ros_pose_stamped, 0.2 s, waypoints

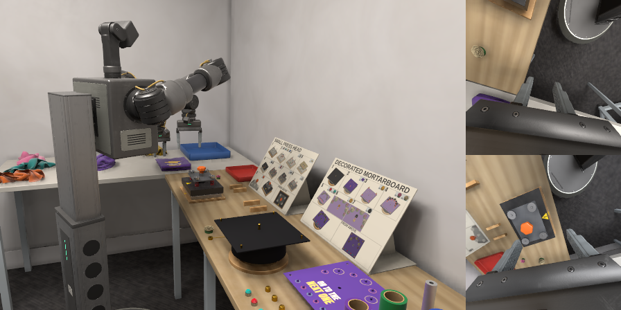R 440 74 257, 0 0 -100, -88 48 0, 90. L 421 329 167, 0 0 -100, -97 25 0, 40. Base. Camera -513 -1321 611, 64 73 -23, 75 -66 1
right_pose: {position: {x: 0.4404, y: 0.0739, z: 0.2574}, orientation: {x: 0.508, y: -0.861, z: 0.000, w: 0.001}}
right_gripper: {position: 0.0896}
left_pose: {position: {x: 0.4214, y: 0.3291, z: 0.1665}, orientation: {x: -0.614, y: 0.789, z: -0.001, w: 0.000}}
left_gripper: {position: 0.0402}
base: {forward: 0.0000, left: 0.0000, turn_left: 0.000}

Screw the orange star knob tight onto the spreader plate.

finished: true
